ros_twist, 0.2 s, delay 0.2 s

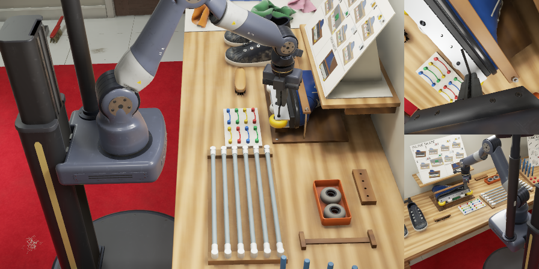R 541 138 120, 4 6 -100, 92 -38 1, 4. Base. Camera 326 -1271 1144, -2 78 -63, 100 0 -4

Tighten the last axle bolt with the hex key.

twist: {linear: {x: -0.004, y: -0.001, z: 0.019}, angular: {x: 0.03, y: 0.03, z: 0.12}}
gripper: {position: 0.000}
cmd_vel: {linear: {x: 0.000, y: 0.000}, angular: {z: 0.00}}
